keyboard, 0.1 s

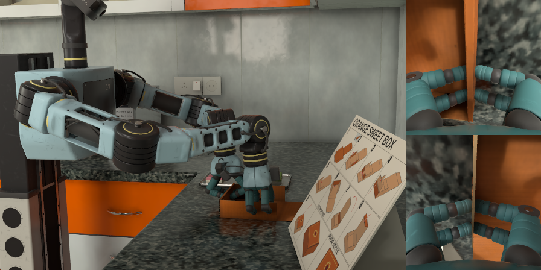R 135 417 1261, 11 99 -2, 24 0 97, 0, tips 19 -6 106, 19 5 107, -19 4 107, -19 -7 106. L 65 420 1399, 9 100 -3, -96 10 27, 1, tips 19 7 104, 19 -10 104, -19 -10 104, -19 7 104. Base. Camera 1283, 0 16 99, 100 2 0

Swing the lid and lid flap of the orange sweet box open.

L> x1 thumb 0 2 1 index 0 -3 2 middle 0 -3 2 ring 0 4 2
